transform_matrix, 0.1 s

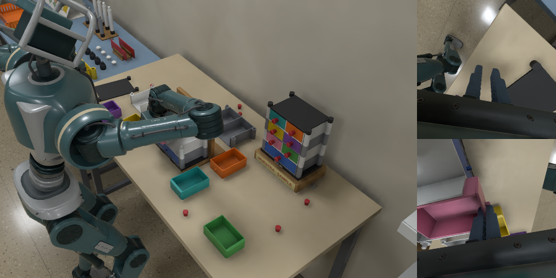R 339 -41 98, 0 31 -95, -100 1 0, 2. L 233 428 61, -1 -1 -100, 93 37 -1, 16. Base. Camera -220 -1079 1088, 46 59 -66, 80 -60 2
right matrix: -0.015 -1.000 0.000 0.339 -0.952 0.015 0.305 -0.041 -0.305 0.004 -0.952 0.098; gripper: 0.002
left matrix: -0.370 0.929 -0.012 0.233 0.929 0.370 -0.005 0.428 0.000 -0.013 -1.000 0.061; gripper: 0.016
base: 0.000 0.000 0.000

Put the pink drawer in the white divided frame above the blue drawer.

right matrix: -0.014 -1.000 0.009 0.353 -0.951 0.016 0.307 -0.041 -0.308 -0.005 -0.952 0.094; gripper: 0.000
